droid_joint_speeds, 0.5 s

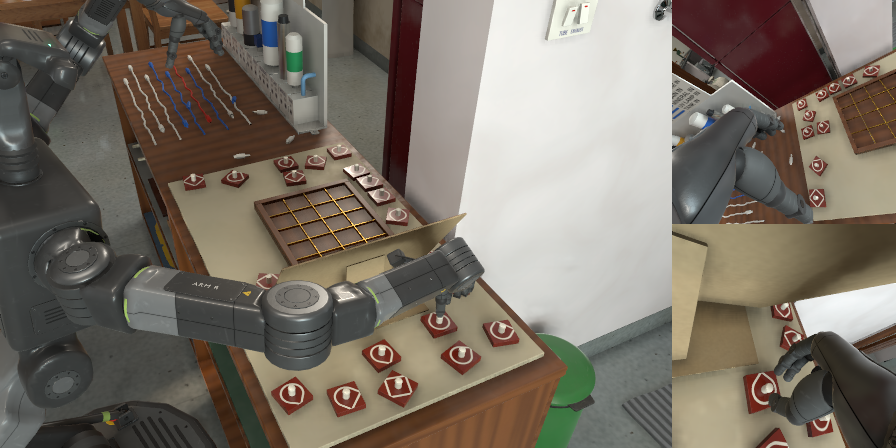R joints 104 59 -107 59 125 -54 -46, 611 -449 76, 0 0 -100, 82 57 0, 22, tips 15 28 124, 24 66 126, 6 66 126, -10 40 66, -22 39 60. L joints 118 38 -56 98 80 -115 54, 469 185 413, 0 0 -100, -100 0 0, 96, tips 15 12 123, 21 -106 124, 4 -106 125, -13 -107 122, -28 -104 102. Torso joints 205. Base. Camera -90 -966 926, 51 61 -61, 77 -63 1

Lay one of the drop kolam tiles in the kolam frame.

[-0.07, -0.01, 0.02, -0.02, 0.02, 0.04, -0.03, 0.79, 0.000, 0.005, -0.001, 0.000, -0.005, -0.001, 0.000, -0.004, -0.001, 0.000, 0.000, 0.000, 0.000, 0.000, 0.000, 0.00, 0.00, 0.00, 0.00, 0.00, 0.00, 0.00, 0.00, 0.000, 0.000, 0.000, 0.000, 0.000, 0.000, 0.000, 0.000, 0.000, 0.000, 0.000, 0.000, 0.000, 0.000, 0.000, 0.000, 0.000, 0.000, 0.000]
